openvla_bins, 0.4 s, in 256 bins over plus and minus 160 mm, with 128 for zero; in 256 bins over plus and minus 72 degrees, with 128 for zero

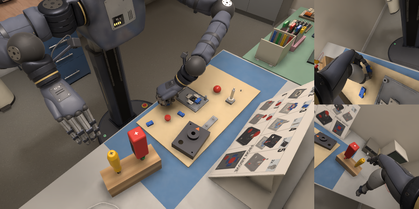R -199 48 590, 5 64 77, 70 53 -48, 96, tips 15 -12 123, 21 106 124, 4 106 125, -13 107 122, -28 104 102. L 39 -9 921, 5 64 77, 99 -12 4, 11, tips 15 -28 124, 16 -65 125, 7 -44 71, -10 -41 63, -21 -39 56. Base. Camera 1585, -5 -64 -77

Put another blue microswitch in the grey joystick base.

128 128 128 128 128 128 255 128 128 128 128 128 128 128 128 128 128 128 128 128 128 128 162 115 117 130 153 158 0 128 128 128 128 128 128 128 128 126 128 128 126 128 128 126 128 128 128
